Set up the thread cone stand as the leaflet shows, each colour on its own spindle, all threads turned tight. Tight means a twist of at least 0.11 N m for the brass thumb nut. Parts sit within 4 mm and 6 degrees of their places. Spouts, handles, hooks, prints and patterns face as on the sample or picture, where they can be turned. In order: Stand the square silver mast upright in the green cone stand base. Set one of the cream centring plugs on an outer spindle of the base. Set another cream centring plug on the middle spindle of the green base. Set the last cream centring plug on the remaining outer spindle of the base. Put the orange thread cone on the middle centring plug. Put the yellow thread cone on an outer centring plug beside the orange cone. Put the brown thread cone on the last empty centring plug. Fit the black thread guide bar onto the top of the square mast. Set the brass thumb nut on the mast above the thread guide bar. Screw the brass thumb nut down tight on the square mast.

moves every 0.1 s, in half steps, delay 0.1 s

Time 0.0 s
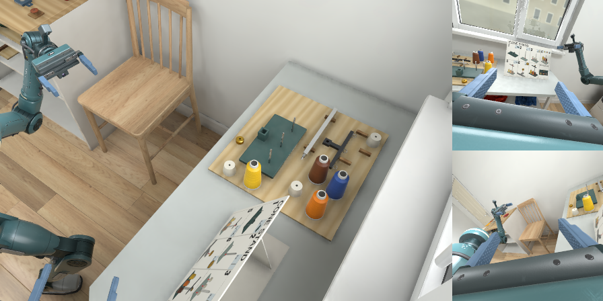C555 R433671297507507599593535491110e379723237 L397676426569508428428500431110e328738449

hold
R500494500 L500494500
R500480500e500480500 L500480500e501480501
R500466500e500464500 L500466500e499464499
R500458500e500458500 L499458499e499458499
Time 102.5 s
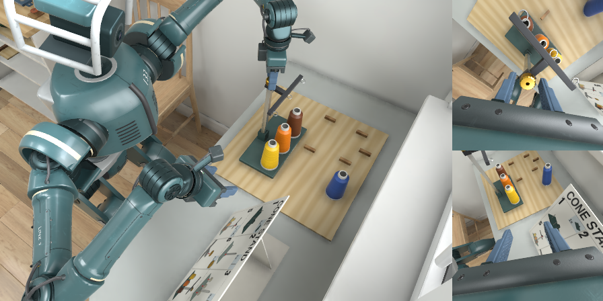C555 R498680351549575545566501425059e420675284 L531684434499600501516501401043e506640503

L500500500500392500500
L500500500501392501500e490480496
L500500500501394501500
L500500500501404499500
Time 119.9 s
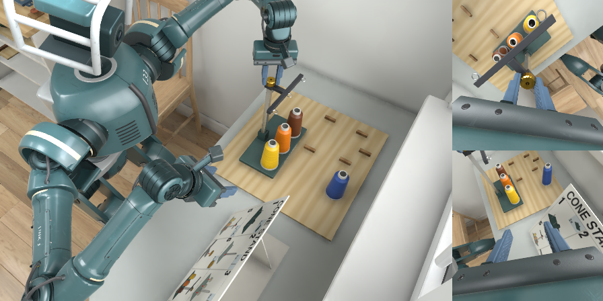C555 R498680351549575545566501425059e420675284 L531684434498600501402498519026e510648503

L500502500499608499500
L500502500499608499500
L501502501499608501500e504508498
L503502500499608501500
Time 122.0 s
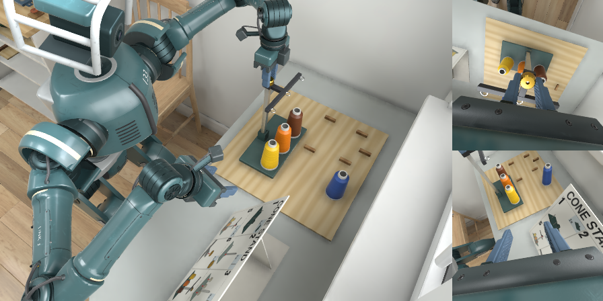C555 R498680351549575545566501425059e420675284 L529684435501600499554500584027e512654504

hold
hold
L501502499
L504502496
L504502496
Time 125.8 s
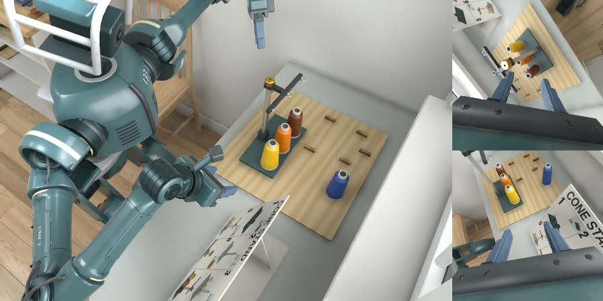C555 R498680351549575545566501425059e420674284 L524670456511590459499542591051e489667530

done
